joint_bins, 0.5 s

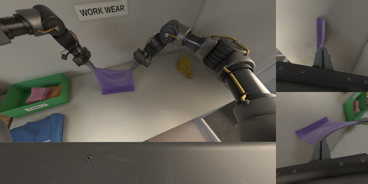R joints 86 16 -80 78 -63 14 153, 590 32 253, -2 64 -77, -3 76 64, 2. L joints 107 40 -113 83 -67 28 47, 590 293 248, 0 -31 -95, 100 0 0, 3. Torso joints 762. Base. Head 0 56. Camera 121 0 666, 56 0 -83, 0 -100 0

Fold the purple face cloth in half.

127 123 125 114 130 131 122 9 124 128 129 124 131 124 131 1 128 128 128 128 128 128
